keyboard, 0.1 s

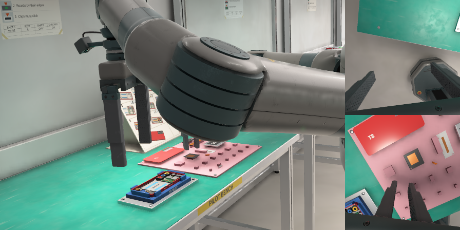R 32 409 1376, 0 100 0, 94 0 33, 26. L -91 229 783, 0 100 0, 27 0 96, 128. Camera 476, -2 22 98, 100 7 0

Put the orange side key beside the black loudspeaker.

R> d12 f3 w18 e3
